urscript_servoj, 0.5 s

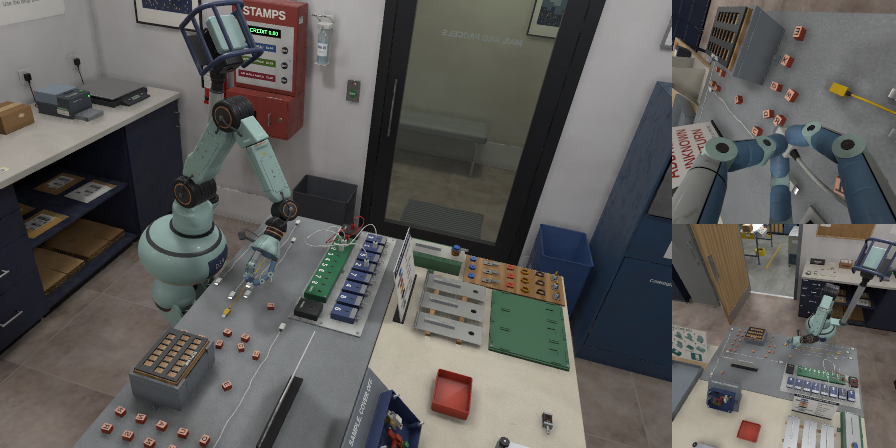R joints 14 16 124 -68 54 -41, 334 -283 1013, -12 -76 -64, 9 63 -77, 5, tips 0 -5 142, 13 3 144, -13 3 145. Torso joints 274. Base. Camera 885 -1425 2023, -21 82 -53, 95 30 8
servoj([0.2381, 0.2795, 2.1680, -1.1855, 0.9345, -0.7237])
rq_move(246)
set_thumb([0.000, -0.005, 0.142])
set_index([0.013, 0.003, 0.144])
set_middle([-0.013, 0.003, 0.145])
set_torso([0.274])
set_base([0.000, 0.000, 0.0000])

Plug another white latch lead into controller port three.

servoj([0.1463, 0.1978, 1.9772, -0.5847, 0.9475, -1.2290])
rq_move(234)
set_thumb([0.000, 0.006, 0.135])
set_index([-0.016, -0.006, 0.124])
set_middle([0.017, -0.006, 0.124])
set_base([0.000, 0.000, 0.0001])
